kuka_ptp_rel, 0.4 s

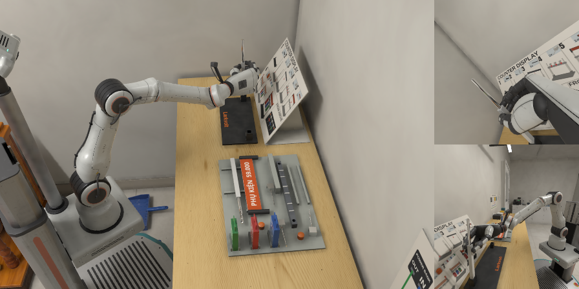R joints 2 21 98 128 32 -71, 859 114 205, 57 79 -23, 82 -57 6, 10, tips 21 51 176, 33 83 178, 9 82 178, -15 61 79, -31 60 73. Torso joints 350. Base. Camera -112 -1056 1168, 42 60 -68, 80 -60 -3

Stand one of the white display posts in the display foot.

PTP_REL {A1 -0.03, A2 0.77, A3 0.34, A4 1.21, A5 0.90, A6 -1.87}
GRIP(0.0)
SET_thumb({thumb_x -1.6, thumb_y -11.0, thumb_z 4.5})
SET_index({index_x 1.1, index_y 5.1, index_z 1.9})
SET_middle({middle_x -0.2, middle_y 4.1, middle_z 2.4})
